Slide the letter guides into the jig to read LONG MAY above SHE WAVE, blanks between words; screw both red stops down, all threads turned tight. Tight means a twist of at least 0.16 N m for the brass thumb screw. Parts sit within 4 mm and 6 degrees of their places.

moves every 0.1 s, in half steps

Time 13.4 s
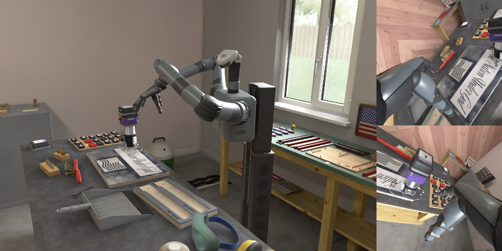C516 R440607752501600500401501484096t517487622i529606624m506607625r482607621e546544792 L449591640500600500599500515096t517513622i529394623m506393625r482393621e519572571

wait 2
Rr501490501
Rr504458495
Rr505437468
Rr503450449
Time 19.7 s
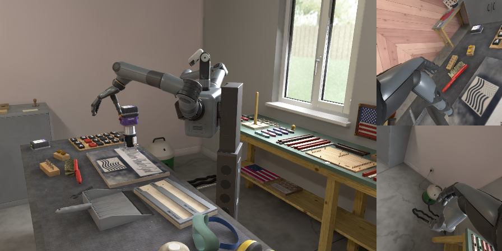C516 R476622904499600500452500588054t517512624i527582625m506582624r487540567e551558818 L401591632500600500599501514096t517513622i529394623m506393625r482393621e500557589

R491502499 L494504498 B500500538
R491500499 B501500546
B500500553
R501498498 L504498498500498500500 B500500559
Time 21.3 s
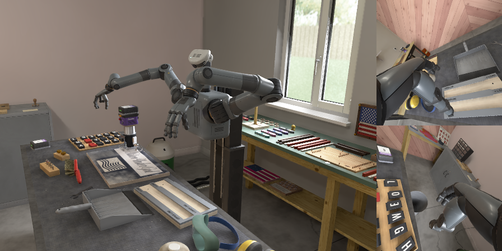C516 R344622796500600500403500525054t517512624i527582625m506582624r487540567e457559794 L492592556500600500556500583096t517513622i529394623m506393625r482393621e591557601

B500500565
B500500559
B500500551
R501500503 L499498502 B500500543
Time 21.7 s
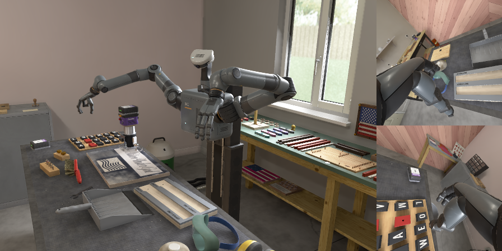C516 R329622761500600500400500507054t517512624i527582625m506582624r487540567e442559779 L518591551500600500541500591096t517513622i529394623m506393625r482393621e608557613

L497498501 B500500534
R501500503 B500500525
R501500503 B500500516
R501500506 L497500501 B500500508
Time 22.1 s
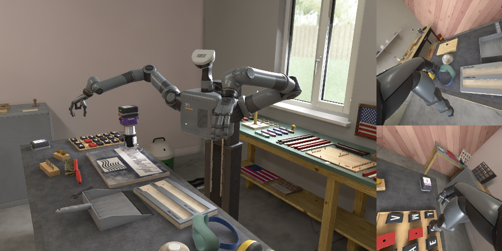C516 R325622745500600500400500499054t517512624i527582625m506582624r487540567e435559772 L530591551500600500533500594096t517513622i529394623m506393625r482393621e615557619

B506500502
L499500502 B517500499
B524500499
B519500499
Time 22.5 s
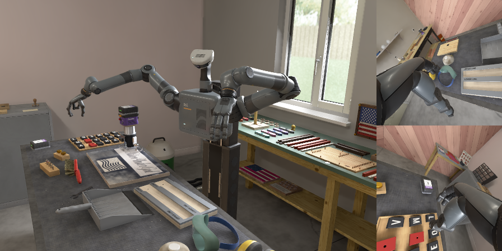C516 R322621741500600499400500498054t517512624i527582625m506582624r487540567e431558767 L527591548500600499533501594096t517513622i529394623m506393625r482393621e611557615

hold
hold
R513490513
hold
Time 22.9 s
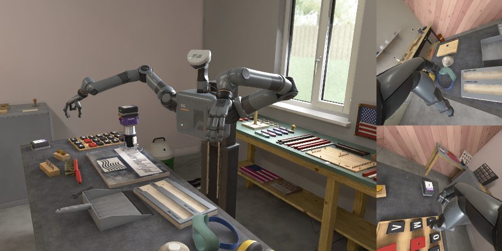C516 R320622740500600499400500499054t517512624i527582625m506582624r487540567e430559766 L525591546500600500533500594096t517513622i529394623m506393625r482393621e609557614

hold
hold
hold
hold
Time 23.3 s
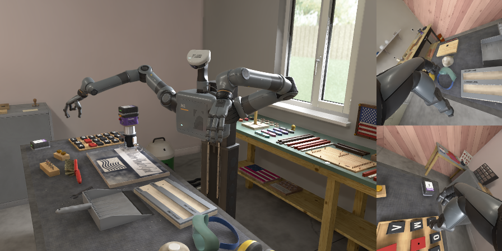C516 R319622739500600500400500498054t517512624i527582625m506582624r487540567e430559766 L524592545500600500533500594096t517513622i529394623m506393625r482393621e609557614

hold
hold
hold
Re500510507
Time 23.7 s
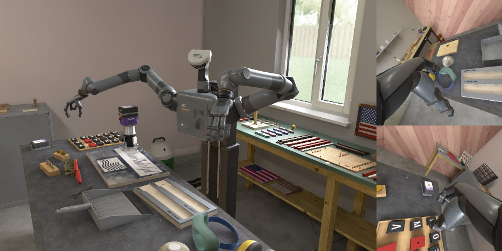C516 R320622739500600499400500498054t517512624i527582625m506582624r487540567e430559766 L525591545500600500533500594096t517513622i529394623m506393625r482393621e609557614

hold
R502500501e499516512
Re499518512
hold
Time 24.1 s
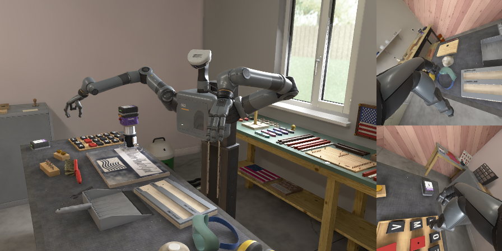C516 R320622739500600499400500498054t517512624i527582625m506582624r487540567e430562768 L525591546500600500533500594096t517513622i529394623m506393625r482393621e609557614

Re500514507
hold
Re499516509
hold
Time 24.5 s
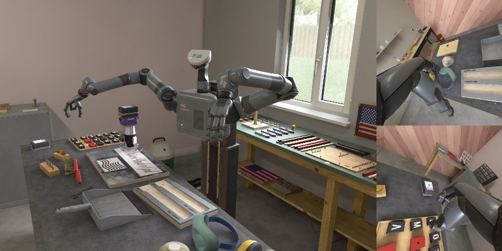C516 R320622739500600500400500498054t517512624i527582625m506582624r487540567e430564770 L524591545500600500533500594096t517513622i529394623m506393625r482393621e609557614

Re498514506
hold
Re499514504
R502502501
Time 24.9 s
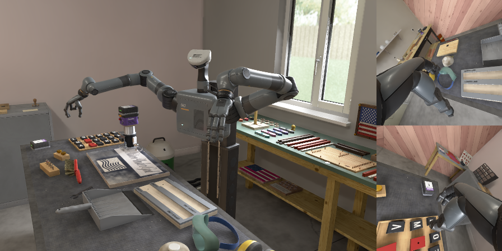C516 R320622739500600500400500498054t517512624i527582625m506582624r487540567e430567771 L524591545500600500533500594096t517513622i529394623m506393625r482393621e609557614

hold
hold
hold
hold
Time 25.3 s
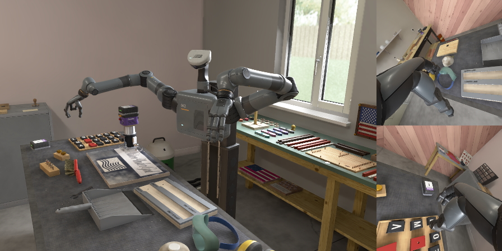C516 R320622739500600500400500498054t517512624i527582625m506582624r487540567e430567771 L524591545500600500533500594096t517513622i529394623m506393625r482393621e609558614

R500492500e499494502 L500492500e500490500
R500476500e499480502 L500476500e500474500
R500460500e498464499 L500462500e500460500
R500458500e498458499 L502458501e500458500
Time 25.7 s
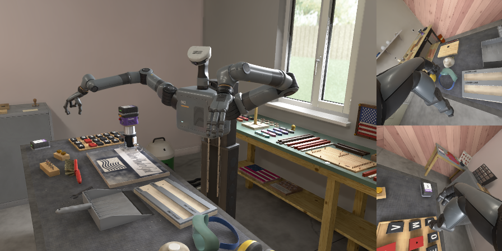C516 R320616739500600500400500498054t517512624i527582625m506582624r487540567e430563771 L524585545500600500533500594096t517513622i529394623m506393625r482393621e609553614

R500464500e498460499 L502462501e500460500
R500478500e500474500 L500478500e500474500
hold
hold
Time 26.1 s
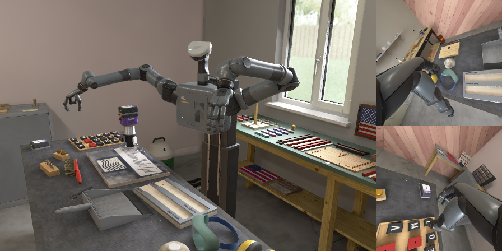C516 R320612739500600500400500498054t517512624i527582625m506582624r487540567e430558771 L524582545500600500533500594096t517513622i529394623m506393625r482393621e609547614

R500498500
L500498500
hold
R500504500500502500500
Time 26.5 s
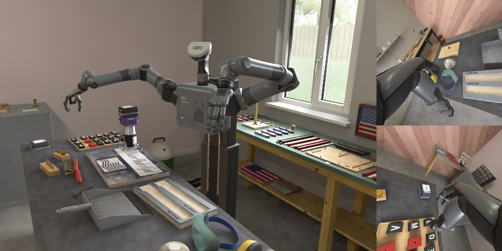C516 R320612739500600500400500498054t517512624i527582625m506582624r487540567e430558771 L524581545500600500533500594096t517513622i529394623m506393625r482393621e609547614

R499514502500504500500
R496530507500512500500
R489546517500528500500
R483564525500544500500
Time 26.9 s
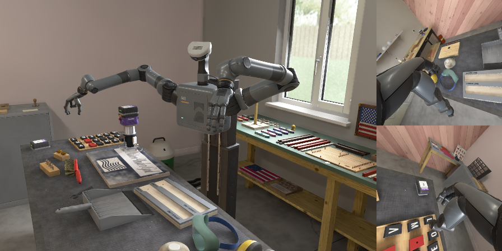C516 R319618741500600500400500509054t517512624i527582625m506582624r487540567e428558770 L524581545500600500533500594096t517513622i529394623m506393625r482393621e609547614

R478578533502556501500
R477588535502562501500
R476594537502566501500
R477596538502566501500
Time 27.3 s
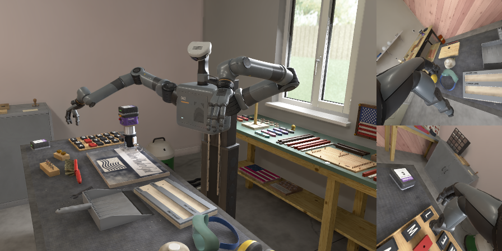C516 R313639750500600500417500556054t517512624i527582625m506582624r487540567e419562763 L524581545500600500533500594096t517513622i529394623m506393625r482393621e609547614

R478592536501562503500
R482584531501554503500
R486570522502540501500
R491554513502526501500
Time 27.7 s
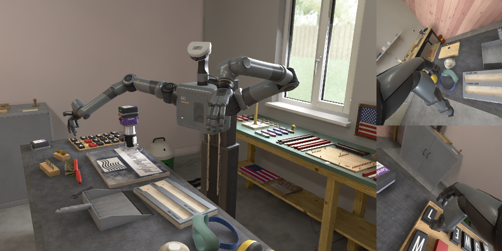C516 R310656755500600501442499581054t517512624i527582625m506582624r487540567e409571751 L524581545500600500533500594096t517513622i529394623m506393625r482393621e609547614

R496536507502514501500
R499520504
hold
R500500500500500500500
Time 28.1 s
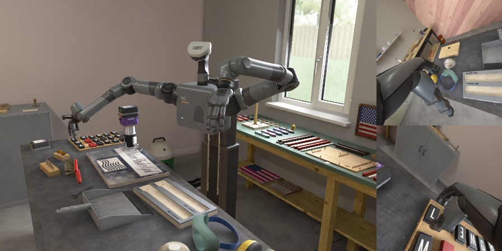C516 R309660756499600502445498584054t517512624i527582625m506582624r487540567e407575748 L524581545500600500533500594096t517513622i529394623m506393625r482393621e609547614

hold
hold
hold
R502506497
R503512495
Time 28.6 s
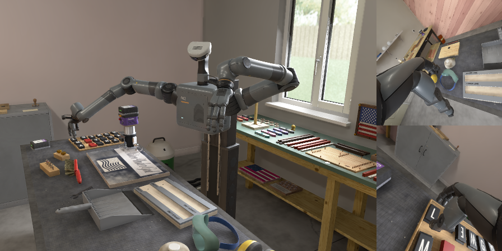C516 R309660756500600502445498584054t517512624i527582625m506582624r487540567e407575748 L524581545500600500533500594096t517513622i529394623m506393625r482393621e609547614

R502518497
R501518498
R501514498
R500510500
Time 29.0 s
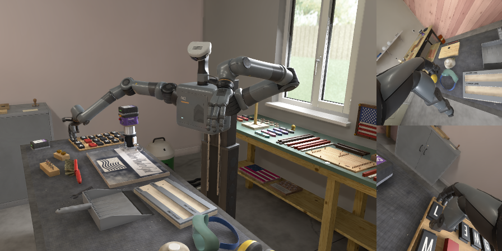C516 R310663755500600501445499584054t517512624i527582625m506582624r487540567e406577747 L524581545500600500533500594096t517513622i529394623m506393625r482393621e609547614

R502508501e499498494
R502508501
hold
hold
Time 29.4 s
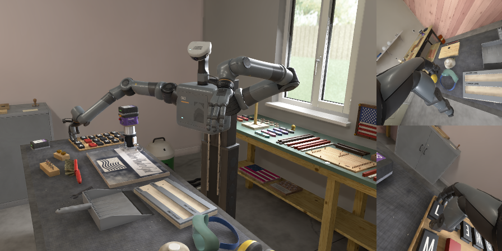C516 R310665756500600502445498584054t517512624i527582625m506582624r487540567e406577746 L524581545500600500533500594096t517513622i529394623m506393625r482393621e609547614

hold
Rt500505500i500495500m500495500
hold
Rt500505500i500495500m500495500
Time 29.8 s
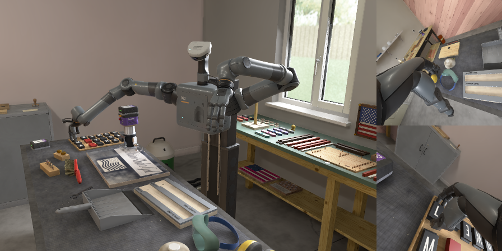C516 R310665755500600502445499584047t517515624i526579625m506578624r487540567e406577746 L524581545500600500533500594096t517513622i529394623m506393625r482393621e609547614

Rt500504500i500495500m500495500
Rt500499500i500499500m500500501
Rt500505499i500498499m500499499r500500499
Rt500511498i500497499m500497498r500500497
Rt501514498i500495499m500494498
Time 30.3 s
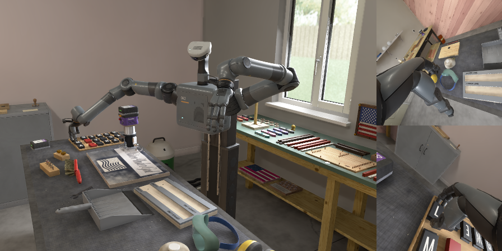C516 R310665755500600502445499584044t517517623i526577624m506577624r487540565e406577746 L524581545500600500533500594096t517513622i529394623m506393625r482393621e609547614

R500494500i500494500r500500497
R500484500i499492499m500493499r500500497
R499460497r500500497
R502428494r500500497
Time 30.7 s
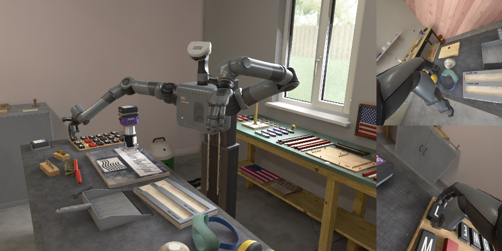C516 R310661755499600501445498584042t517517623i526576624m506576624r487540561e406575747 L524581545500600500533500594096t517513622i529394623m506393625r482393621e609547614

R509412475
R518414447501498498500t501513498i500494499r500501497
R527430417
R538450393
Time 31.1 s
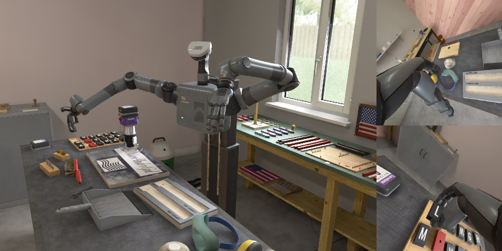C516 R313644745499600502444498583042t517517623i526576624m506576624r487541558e410567752 L524581546500600500533500594096t517513622i529394623m506393625r482393621e609547614

R550464382498500499500r500501499
R557472382
R565474385e499484490
R573474387
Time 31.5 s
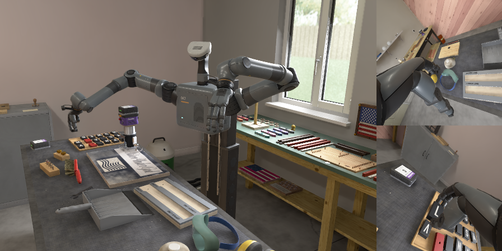C516 R325637720499600501444498583042t517517623i526576624m506576624r487542557e411564752 L524581545500600500533500594096t517513622i529394623m506393625r482393621e609547614

R578472391498498496500
R581474396498496496500
R585474398
R588476400499496497500
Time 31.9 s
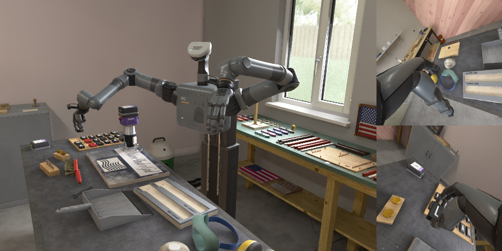C516 R342631698500600500443499582042t517517623i526576624m506576624r487542557e410562749 L524581545500600500533500594096t517513622i529394623m506393625r482393621e609548614

R590478401499492497500e488488471
R593480403499490497500
R596482406499490497500
R598486407498488496500
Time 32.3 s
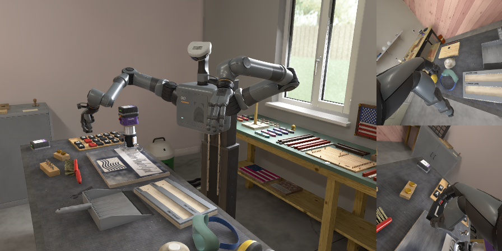C516 R359626680500600500438500579042t517517623i526576624m506576624r487542557e407560743 L524581545500600500533500594096t517513622i529394623m506393625r482393621e609547614

R598488407498484496500
R600490408499482497500e485490440
R600492408499480497500e486488431
R599492409498478499500e488492427
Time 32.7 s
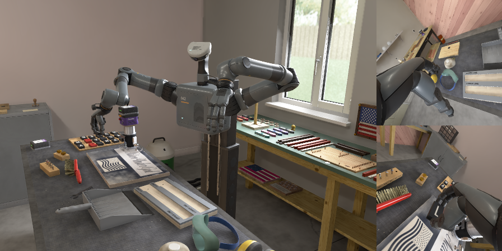C516 R383623658501600500428501570042t517517623i526576624m506576624r487542557e404558730 L524581546500600500533500594096t517513622i529394623m506393625r482393621e609548614

R599498409498476499500e490494421
R599500409499472497500e498482412
R597504408499468497500e509472407
R597506408499466497500e517468406
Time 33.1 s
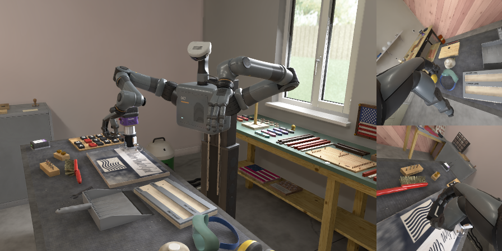C516 R402623641502600499417502556042t517517623i526576624m506576624r487542557e404555712 L524581545500600500533500594096t517513622i529394623m506393625r482393621e609548614

R597512408499462497500e522478406
R594514406498458499500
R592520405497454498500
R589526406498450496500
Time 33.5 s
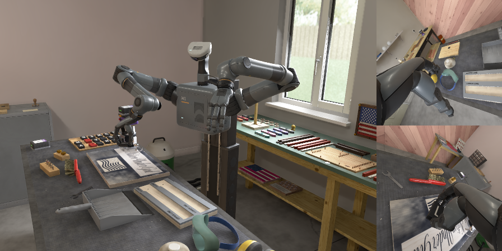C516 R425626619503600500403503526042t517517623i526576624m506576624r487542557e409553691 L525581545500600500533500594096t517513622i529394623m506393625r482393621e609548614

R585534405499442497500e529522421
R581544403499436497500e532524427
R572562406498432496500e524544439
R563584410497426498500
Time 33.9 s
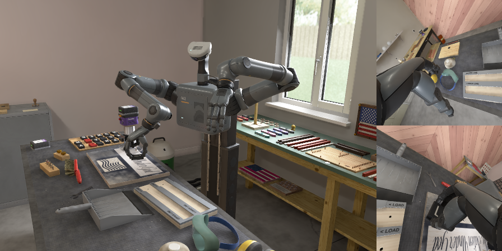C516 R441634601505600503401505487042t517517623i526576624m506576624r487542557e415559675 L524581545500600500533500594096t517513622i529394623m506393625r482393621e609547614

R547594423498430499500
R529594442498442499500
R514576464497462498500
R506550484498480499500
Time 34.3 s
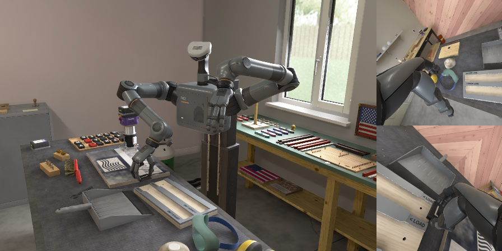C516 R451655586504600505419506442042t517517623i526576624m506576624r487542557e418571668 L524582545500600500533500594096t517513622i529394623m506393625r482393621e609547614

R501526496498492499500t502513498r500501499
R498510499
hold
hold
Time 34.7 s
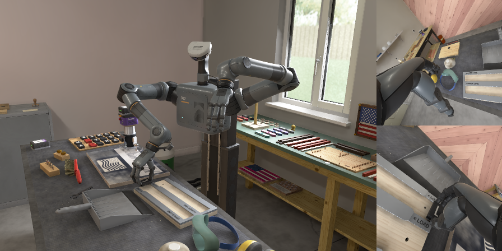C516 R451658585505600504421506439042t517517623i526576624m506576624r486543556e418573667 L524581545500600500533500594096t517513622i529394623m506393625r482393621e609547614

hold
hold
R501508498498498499500
R504516498498494499500
R505514496e502504497
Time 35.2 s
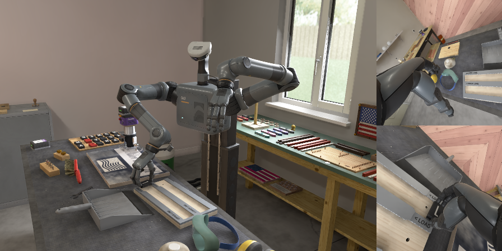C516 R451660585505600504422506437042t517517623i526576624m506576624r486543556e418575667 L524581545500600500533500594096t517513622i529394623m506393625r482393621e609547614

R503508495e507496493
R500502493e507496493
R498500492499500502500e502506497
R503500492493500507500e507502493
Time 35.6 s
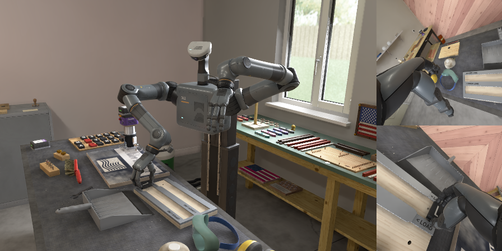C516 R452661583504600503422505437042t517517623i526576624m506576624r486543556e419575666 L524581545500600500533500594096t517513622i529394623m506393625r482393621e609547614

R506504494489500512500e511504488 Le500502500
R510502492493500510500
R512500489
R511502488
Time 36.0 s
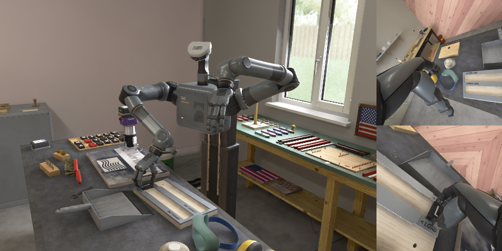C516 R454661581499600499422498437042t517517623i526576624m506576624r486543556e422575664 L524581545500600500533500594096t517513622i529394623m506393625r482393621e609547614

R511500488
R507500493
R505500496
hold
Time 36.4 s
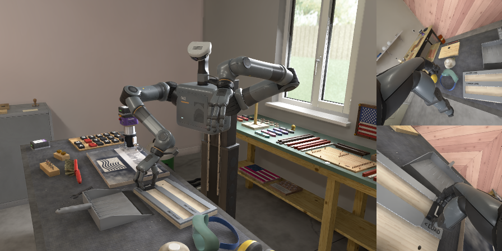C516 R455661580499600499422498437042t517517623i526576624m506576624r486543556e423576662 L524581545500600500533500594096t517513622i529394623m506393625r482393621e609547614

hold
hold
Rt500507499i500497500m500497499
Rt500501500i500499500m500499500
Rt500499500i500501500m500501500
